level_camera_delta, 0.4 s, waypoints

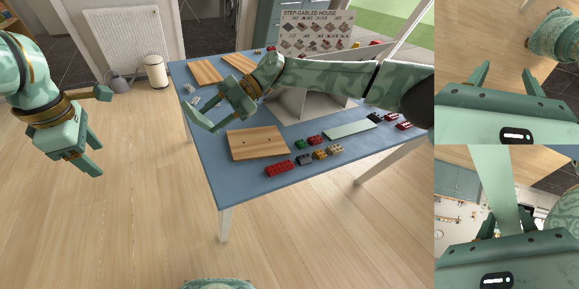R -24 297 333, -80 48 -37, 57 40 -72, 49. L -275 302 214, 0 100 1, 41 0 -91, 71. Base. Head 0 50. Camera 481, 0 77 64, 100 0 0

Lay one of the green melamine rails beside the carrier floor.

R504504498529485484490 L500500500 B500500500
